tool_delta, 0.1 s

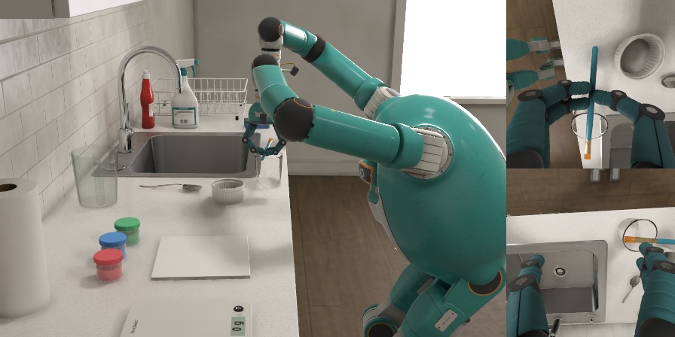R 51 397 1820, 0 100 0, -3 0 -100, 126, tips 0 -75 146, 12 74 147, -12 74 147. L 32 474 1602, 0 100 0, -99 0 14, 2, tips 0 11 129, 12 -8 130, -12 -8 130. Camera 595, 0 30 95, 100 0 0

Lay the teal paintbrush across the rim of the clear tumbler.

R500500500 L489502502500499500498t500498499i500502499m500502499
